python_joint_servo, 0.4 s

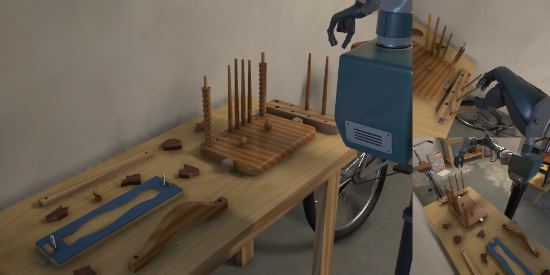R joints 71 111 -57 122 91 -58 18, 399 -425 1113, 11 0 -99, 99 -3 11, 21, tips 15 29 125, 24 65 126, 7 65 125, -9 40 66, -21 39 60. Torso joints 695. Base. Camera -337 947 1558, 63 -63 -46, -72 -69 -5
arm.servo_j([1.241, 1.938, -0.991, 2.126, 1.593, -1.009, 0.317])
arm.gripper.move(0.021)
arm.move_thumb(0.015, 0.029, 0.125)
arm.move_index(0.024, 0.065, 0.126)
arm.move_middle(0.007, 0.065, 0.125)
arm.move_ring(-0.009, 0.040, 0.066)
arm.move_little(-0.021, 0.039, 0.060)
torso.move(0.695)
base.move(0.000, 0.000, 0.000)

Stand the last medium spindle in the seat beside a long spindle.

arm.servo_j([1.244, 2.043, -1.204, 2.155, 1.571, -0.809, 0.229])
arm.move_little(-0.021, 0.039, 0.059)
